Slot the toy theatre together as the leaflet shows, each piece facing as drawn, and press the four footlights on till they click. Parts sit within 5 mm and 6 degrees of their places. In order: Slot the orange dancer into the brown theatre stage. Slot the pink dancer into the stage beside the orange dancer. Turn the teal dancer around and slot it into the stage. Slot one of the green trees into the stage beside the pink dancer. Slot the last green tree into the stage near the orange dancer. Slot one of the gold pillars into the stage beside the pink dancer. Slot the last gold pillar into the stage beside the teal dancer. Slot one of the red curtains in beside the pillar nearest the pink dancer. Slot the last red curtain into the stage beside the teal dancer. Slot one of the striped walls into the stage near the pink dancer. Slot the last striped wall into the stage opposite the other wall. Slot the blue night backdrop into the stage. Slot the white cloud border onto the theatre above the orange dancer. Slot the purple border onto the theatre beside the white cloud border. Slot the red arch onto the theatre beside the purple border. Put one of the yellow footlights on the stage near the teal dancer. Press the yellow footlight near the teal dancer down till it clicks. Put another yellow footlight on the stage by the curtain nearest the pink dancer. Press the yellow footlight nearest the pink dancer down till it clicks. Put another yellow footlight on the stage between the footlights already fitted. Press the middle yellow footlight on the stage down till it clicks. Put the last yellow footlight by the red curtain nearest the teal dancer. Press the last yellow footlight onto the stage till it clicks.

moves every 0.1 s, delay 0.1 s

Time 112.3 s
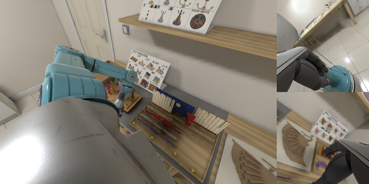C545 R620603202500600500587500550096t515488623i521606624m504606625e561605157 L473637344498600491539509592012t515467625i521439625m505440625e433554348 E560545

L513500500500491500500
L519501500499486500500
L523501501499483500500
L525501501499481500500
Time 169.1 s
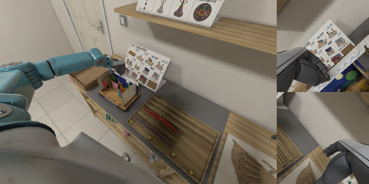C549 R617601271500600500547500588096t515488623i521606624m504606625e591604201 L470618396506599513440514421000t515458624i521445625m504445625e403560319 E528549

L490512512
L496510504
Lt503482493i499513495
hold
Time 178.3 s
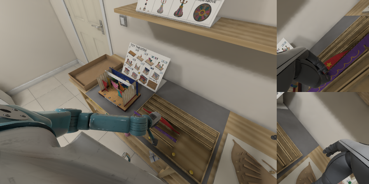C549 R617602271500600500547500588096t515488623i521606624m504606625e591604201 L522648319506599508437510423000t516460624i521447625m504446625e429600302 E528549

L480470524
L477465527501499501500
L476463528
L476463528
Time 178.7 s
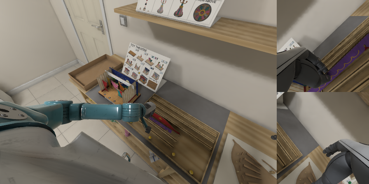C549 R617602271500600500547500588096t515488623i521606624m504606625e591604201 L514636329506599508437510423000t516460624i521447625m504446625e421592307 E528549

L475463529500500501500
L473471531
L470484536500499501500e474469507
L467493539
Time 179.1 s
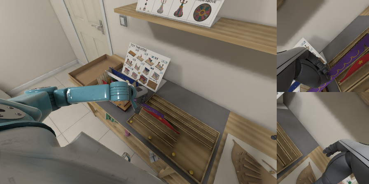C549 R617602271500600500547500588096t515488623i521606624m504606625e591604201 L503621341505599509437510423000t516460624i521447625m504446625e411580313 E528549

L466497540500499501500
L465499541501499501500
L465499541501499501500
L466499540
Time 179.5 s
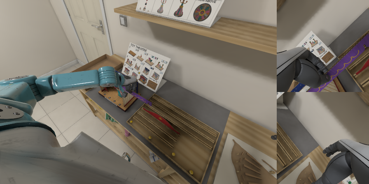C549 R617602271500600500547500588096t515488623i521606624m504606625e591604201 L488619359503600509438509422000t516460624i521447625m504446625e401568313 E528549

L466499540501499501500
L466499540
L466498540501499501500
L466499540
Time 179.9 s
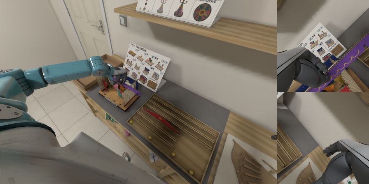C549 R617602271500600500547500588096t515488623i521606624m504606625e591604201 L473619376502599510439509421000t516460624i521447625m504446625e397562313 E528549

L466499539501499501500
L473503531
L485510518
L494512507
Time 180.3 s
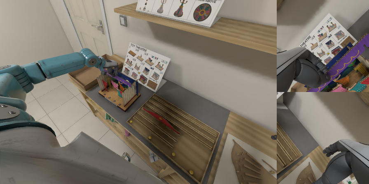C549 R617601271500600500547500588096t515488623i521606624m504606625e591604201 L459619392501599511440509421000t516460624i521447625m504446625e398560314 E528549

hold
L500502500
L500500500
hold
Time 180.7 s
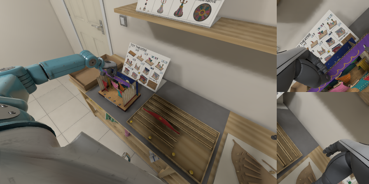C549 R617601271500600500547500588096t515488623i521606624m504606625e591604201 L458622394501599511440509421000t516460624i521447625m504446625e399562315 E528549

L500503501
L500508501
L500512500
L500513500
L500514500
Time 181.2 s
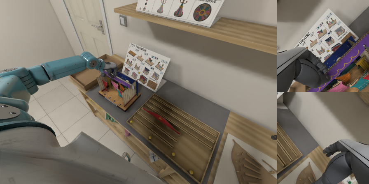C549 R617602271500600500547500588096t515488623i521606624m504606625e591604201 L458625394501599511440509421000t516460624i521447625m504446625e400563315 E528549

L500513500
L500513500
L500513500500500501500
L501513500
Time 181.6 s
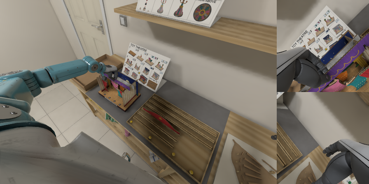C549 R617602271500600500547500588096t515488623i521606624m504606625e591604201 L458631394501599511440509421000t516460624i521447625m504446625e401566315 E528549

L500513500
L500510500
L500505500
hold
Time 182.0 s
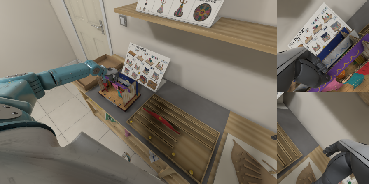C549 R617602271500600500547500588096t515488623i521606624m504606625e591604201 L458636394500599511440509421000t516461624i521447625m504447625e403568315 E528549

hold
L500503500t501492497i499505498m500503498
Lt500499500i500499500m500500501
Lt500501500m500499500
Lt500501500i500498500m500498500
L500500501t500502500i500498500m500498499
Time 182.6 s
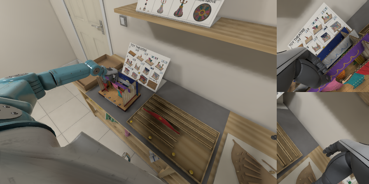C549 R617602271500600500547500588096t515488623i521606624m504606625e591604201 L458636394500599511439509421001t515462624i521446625m504446626e403568315 E528549

L500496500t500502500i500497500m500497500
L500486500t500504500i500496500m500496500
L502477499t500503500m500495500e493486501
L512476491i500497500
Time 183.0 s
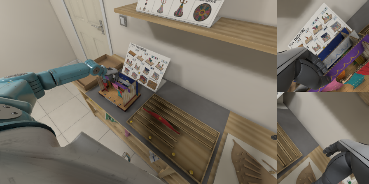C549 R617602271500600500547500588096t515488623i521606624m504606625e591604201 L458634394500599511440509421007t515465624i521443625m504443625e402567315 E528549

L523481483500501499500m500498500
L533490475
L539498471500501499500t500501500
L542501469500501498500
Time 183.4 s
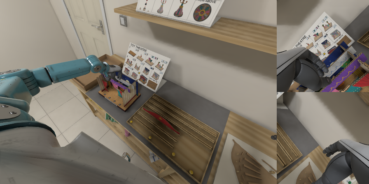C549 R617602271500600500548500588096t515488623i521606624m504606625e591604201 L467626388501599511439509421012t515466624i521440625m504439625e400565315 E528549

L542502469
L542507470
L541512471500501499500
L540517471499501498500
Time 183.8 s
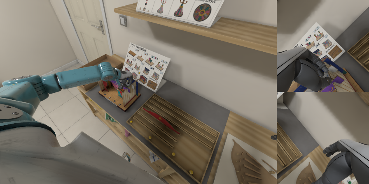C549 R617602271500600500548500588096t515488623i521606624m504606625e591604201 L485627375503599511439511422012t515467624i521440625m504439625e406572315 E528549

L539520471
L539521471500501499500
L539521472e527524495
L538521472500501499500
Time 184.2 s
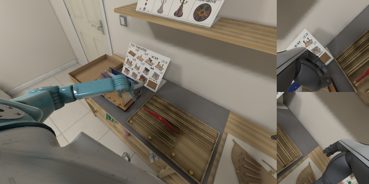C549 R617602271500600500548500588096t515488623i521606624m504606625e591604201 L502635362505599511438511423012t515467624i521440625m504439625e416584313 E528549

L539521472500501498500
L539521471
L538521472501500499500
L537521472501501499500
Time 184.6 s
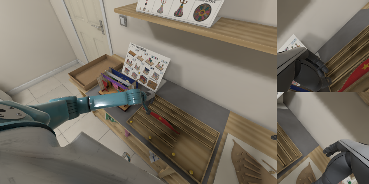C549 R617602271500600500548500588096t515488623i521606624m504606625e591604201 L519645350507599511437513423013t515467624i521440625m504439625e429594309 E528549

L536519474500501498500e530515487
L529515479e525510490
L520511485
L510506491
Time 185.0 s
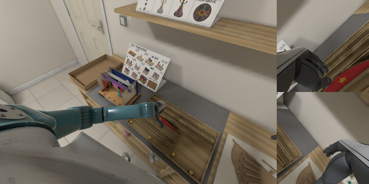C549 R617602271500600500548500588096t515488623i521606624m504606625e591604201 L534653339509599511437514424013t515467624i521440625m504439625e442601304 E528549

L503502497
hold
hold
hold
hold
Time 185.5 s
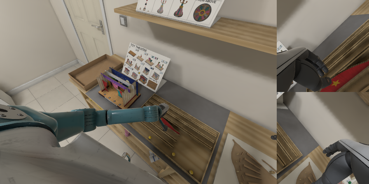C549 R617602271500600500547500588096t515488623i521606624m504606625e591604201 L537654336509599511437514424013t515467624i521440625m504439625e445602302 E528549

L501510501
L501520501
L501522500
L501518500t500498500i500502500m500503500
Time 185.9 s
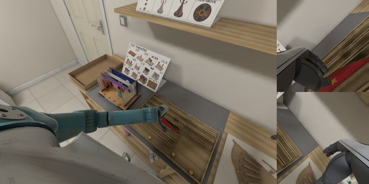C549 R617602271500600500548500588096t515488623i521606624m504606625e591604201 L537660337509599511437514424013t515467624i521440625m504439625e446603301 E528549

L500511500t500496500i500504500m500505500
L500504500499500501500m500505500
Lt500496500i500504500m500505500
L500500501498500501500t500496500i500504500m500505500
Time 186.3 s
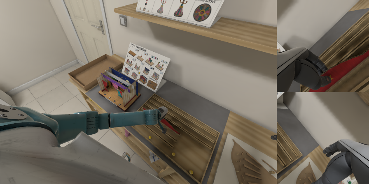C549 R617602271500600500547500588096t515488623i521606624m504606625e591604201 L537663337508599510437513424005t515464624i521443625m504444625e447603300 E528549

L500500501498500501500i500504500m500505500
L500498501499500501500t500501500i500505500m500500499
L500492500499500501500t500496499i500502500m500502499
L500483500t501489496i499505497m500504497
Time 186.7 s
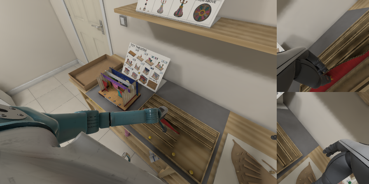C549 R617602271500600500547500588096t515488623i521606624m504606625e591604201 L537663337507599508437510423002t515463625i521447626m504446626e448603300 E528549

L500476500t502482493i499509495m500507497
L500472500t502482493i499510495e495494510
L500466500e495492512
L500461500e497492512
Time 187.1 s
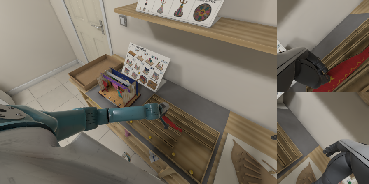C549 R617602271500600500547500588096t515488623i521606624m504606625e591604201 L537652337507599508437510423000t515461624i521447625m503447625e446601303 E528549

L500466499e498493510
L500474499
L500486500
hold
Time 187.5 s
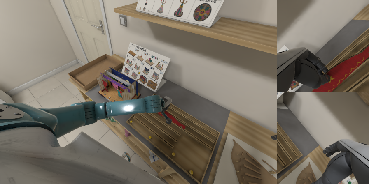C549 R617601271500600500547500588096t515488623i521606624m504606625e591604201 L537638337507599508437510423000t515461624i521447625m503447625e445598308 E528549

hold
hold
L493491505
L485481509
L477471513
